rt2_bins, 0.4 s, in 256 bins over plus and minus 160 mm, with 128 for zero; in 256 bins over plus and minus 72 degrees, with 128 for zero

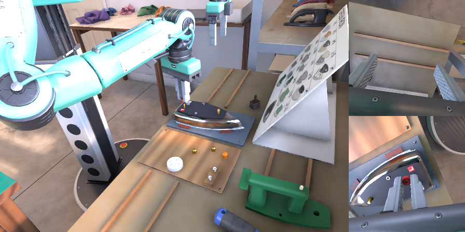R 417 -211 897, 0 0 -100, -80 60 0, 12. L 515 44 987, -1 0 -100, 33 94 0, 91. Base. Camera 528 -794 1254, -20 79 -58, 98 17 -11

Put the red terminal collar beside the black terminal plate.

0 127 137 113 129 127 128 232 128 128 128 128 128 128 44 128 128 128
